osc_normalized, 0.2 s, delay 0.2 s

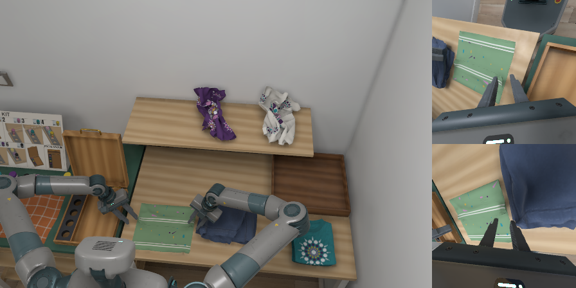R 514 -151 67, -4 40 -92, -41 -85 -35, 34. L 511 138 64, -4 -40 -92, -41 84 -35, 34. Base. Camera -332 -358 1637, 64 8 -76, 11 -99 -1

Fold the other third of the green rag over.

[-0.152, 0.032, -0.035, -0.116, 0.047, 0.002, 0.40, -0.150, -0.043, -0.031, 0.114, 0.057, -0.006, 0.40, 0.000, 0.000, 0.000]
